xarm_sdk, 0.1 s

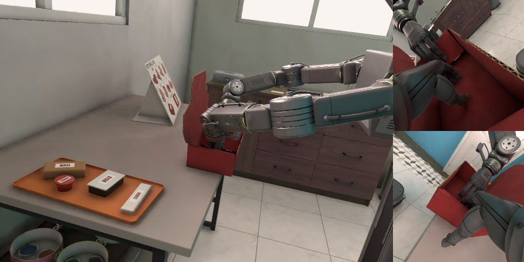R 542 -103 846, 0 1 -100, 3 100 1, 81, tips 13 -10 103, 17 90 104, 3 92 105, -10 90 102, -23 87 86. L 543 40 815, 1 0 -100, 2 100 0, 40, tips 13 -15 105, 18 -69 105, 3 -66 105, -10 -68 102, -23 -69 92. Base. Camera 407 1018 1261, 21 -92 -34, -96 -26 12
right.set_servo_cartesian([541.5, -103.2, 846.3, 179.4, -0.1, 178.1])
right.set_gripper_position(850)
right.move_thumb(13.2, -10.3, 103.1)
right.move_index(17.4, 89.9, 103.6)
right.move_middle(2.7, 91.6, 104.8)
right.move_ring(-10.4, 90.2, 101.9)
right.move_little(-22.9, 86.7, 86.4)
left.set_servo_cartesian([542.8, 40.0, 814.9, 179.9, 0.5, 179.1])
left.set_gripper_position(421)
left.move_thumb(12.8, -15.2, 104.5)
left.move_index(17.8, -69.1, 105.2)
left.move_middle(3.4, -66.4, 105.0)
left.move_ring(-10.2, -67.6, 102.3)
left.move_little(-23.4, -69.4, 91.8)
base.move(0.0, 0.0, 0.0)

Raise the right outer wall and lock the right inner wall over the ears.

right.set_servo_cartesian([541.8, -105.3, 840.4, 179.8, 0.3, 180.4])
right.set_gripper_position(848)
right.move_index(17.4, 89.0, 103.9)
right.move_middle(3.1, 89.5, 105.8)
right.move_ring(-10.4, 89.9, 101.7)
right.move_little(-23.3, 87.6, 85.5)
left.set_servo_cartesian([541.7, 42.6, 799.6, 180.0, 0.3, 179.0])
left.set_gripper_position(632)
left.move_thumb(12.8, -0.6, 104.4)
left.move_index(18.6, -74.9, 106.2)
left.move_middle(2.9, -70.4, 106.0)
left.move_ring(-10.2, -67.4, 102.3)
left.move_little(-22.6, -70.0, 91.7)
base.move(0.0, 0.1, 0.0)
